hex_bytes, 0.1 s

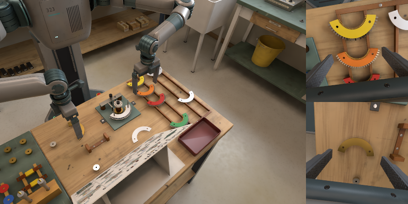R -287 767 503, 0 100 0, 65 0 -76, 128. L 26 779 780, 0 100 0, 75 0 67, 128. Base. Camera 821, 7 76 65, 100 -9 0

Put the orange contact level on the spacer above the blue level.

8008008008008008000007FE7FD82D800800800000800800800
